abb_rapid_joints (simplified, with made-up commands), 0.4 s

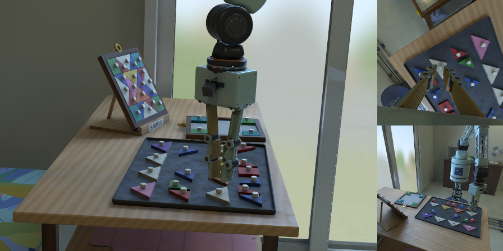R joints -19 60 91 -1 30 -33, 837 270 834, 0 -1 -100, 79 -61 0, 25. Torso joints 242. Camera 863 1669 1293, 4 -97 -25, -100 -5 4
MoveAbsJ [-18.6,59.6,91.1,-0.7,29.5,-33.0], v10, fine, tool0;
g_MoveTo 24.6;
Set_torso [241.9];

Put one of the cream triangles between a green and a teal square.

MoveAbsJ [-18.4,60.1,91.0,-0.1,28.9,-33.7], v20, fine, tool0;
